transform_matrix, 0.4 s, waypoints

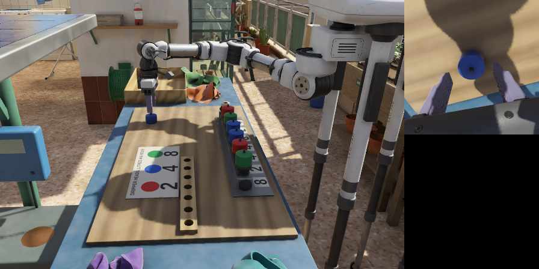R 818 -136 80, 0 0 -100, 1 100 0, 60. Base. Camera 576 1125 548, 3 -91 -42, -100 -3 0
matrix: -1.000 0.014 -0.002 0.818 0.014 1.000 -0.003 -0.136 0.002 -0.003 -1.000 0.080; gripper: 0.060
base: 0.000 0.000 0.000

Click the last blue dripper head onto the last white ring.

matrix: -1.000 0.014 0.005 0.823 0.014 1.000 -0.007 -0.137 -0.005 -0.007 -1.000 0.030
